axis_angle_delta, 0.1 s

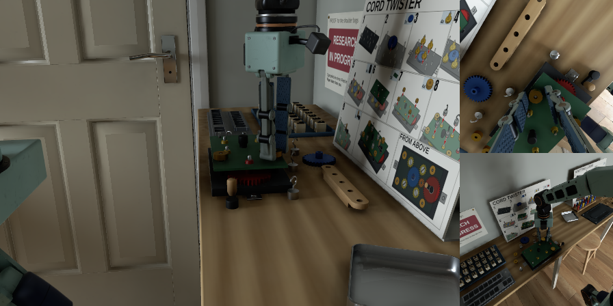R 524 46 66, 0 1 -100, -61 -79 -1, 34. Base. Camera 401 -610 261, 7 95 -30, 100 -8 -2

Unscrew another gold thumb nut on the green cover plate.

position: 0.0 0.0 0.0; rotation: 0.00 0.00 -1.00 27.4
